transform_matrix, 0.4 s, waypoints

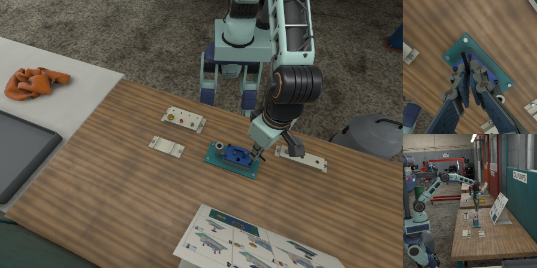R 625 19 147, 0 0 -100, 67 -75 0, 4. Base. Camera 888 -139 681, -52 -1 -85, -4 100 1
matrix: 0.746 0.666 -0.001 0.625 0.666 -0.746 0.001 0.019 0.000 -0.001 -1.000 0.147; gripper: 0.004
base: 0.000 0.000 0.000

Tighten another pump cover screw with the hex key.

matrix: 0.964 0.266 -0.001 0.626 0.266 -0.964 0.001 0.019 -0.001 -0.001 -1.000 0.143; gripper: 0.000
